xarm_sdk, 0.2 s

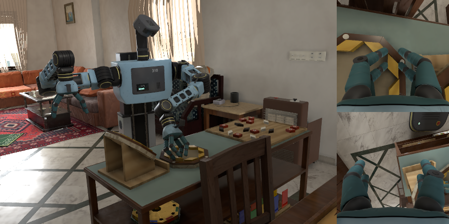R 337 -464 1061, 0 0 -100, 0 100 0, 112, tips 19 -66 131, 19 66 131, -19 66 131, -19 -66 131. L 588 -85 870, 62 -1 -78, 21 -96 18, 20, tips 19 18 131, 19 -18 131, -19 -18 131, -19 19 131. Base. Camera 1610 -652 1342, -87 44 -24, 46 89 -4
right.set_servo_cartesian([337.4, -464.5, 1060.7, 180.0, -0.1, 180.0])
right.set_gripper_position(850)
right.move_thumb(18.6, -65.9, 131.1)
right.move_index(18.6, 65.8, 131.2)
right.move_middle(-18.6, 65.8, 131.2)
right.move_ring(-18.6, -65.8, 131.2)
left.set_servo_cartesian([588.1, -85.1, 870.1, 166.9, -36.5, 20.5])
left.set_gripper_position(151)
left.move_thumb(18.6, 18.4, 131.1)
left.move_index(18.6, -17.7, 131.0)
left.move_middle(-18.6, -18.0, 130.8)
left.move_ring(-18.6, 19.1, 131.1)
base.move(0.0, 0.0, 0.0)

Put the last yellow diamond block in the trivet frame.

right.set_servo_cartesian([337.3, -464.7, 1060.6, 179.9, -0.1, 180.0])
right.move_thumb(18.6, -65.8, 131.2)
right.move_index(18.6, 65.7, 131.2)
right.move_middle(-18.6, 65.7, 131.2)
right.move_ring(-18.6, -65.7, 131.2)
left.set_servo_cartesian([589.0, -85.5, 866.4, 166.8, -36.5, 20.5])
left.move_thumb(18.6, 17.7, 131.2)
left.move_index(18.6, -18.0, 131.1)
left.move_middle(-18.6, -11.9, 128.5)
left.move_ring(-18.6, 12.6, 129.5)
base.move(0.0, 0.1, 0.0)
